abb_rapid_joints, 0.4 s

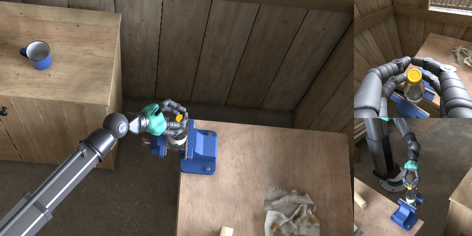R joints 35 160 177 -40 -38 137, 822 -660 1171, 42 -77 -47, -88 -48 0, 0, tips 18 -10 143, 18 4 140, -18 23 147, -18 -19 144. Torso joints 958. Camera 121 -580 2679, 42 -4 -91, 7 -99 7
MoveAbsJ [35.0,159.9,177.3,-39.8,-38.0,136.6], vmax, fine, tool0;
g_MoveTo 0.0;
Set_thumb [18.4,-10.2,142.5];
Set_index [18.4,4.3,140.4];
Set_middle [-18.4,22.6,147.3];
Set_ring [-18.4,-18.8,144.3];
Set_torso [958.0];

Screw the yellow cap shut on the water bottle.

MoveAbsJ [31.5,180.1,197.2,-54.2,-54.1,157.3], vmax, fine, tool0;
Set_thumb [18.4,-9.5,142.3];
Set_index [18.4,3.2,140.1];
Set_middle [-18.4,2.2,138.7];
Set_ring [-18.4,-3.5,139.3];
